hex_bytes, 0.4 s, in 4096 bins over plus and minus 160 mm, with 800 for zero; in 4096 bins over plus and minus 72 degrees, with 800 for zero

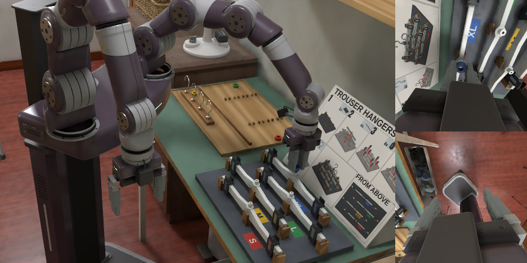R -94 720 839, 0 100 0, -86 0 -52, 94. L 332 815 1138, 0 100 0, -92 0 -40, 21. Base. Camera 931, 3 53 85, 100 -6 0

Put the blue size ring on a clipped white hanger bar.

800800800800800800000800802897800800800FF1800800800
